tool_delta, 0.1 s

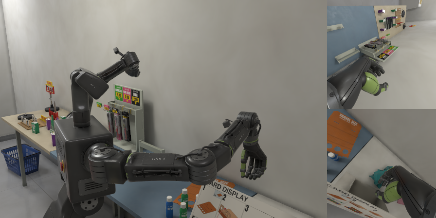R 312 558 1104, -27 92 -29, 71 40 58, 21, tips 15 29 124, 21 65 125, 4 65 125, -12 64 122, -27 67 109. L -162 215 1812, 32 -15 93, 48 -83 -30, 28, tips 15 -25 124, 21 -68 125, 4 -68 125, -13 -69 121, -27 -70 110. Base. Camera 863, 0 26 97, 100 1 0

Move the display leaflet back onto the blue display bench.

R496497500501500500503t500498500i500502500m500502500r500503500l500503500 L500499500500500500499t500500500i500499500m500500500l500500500 B500500500
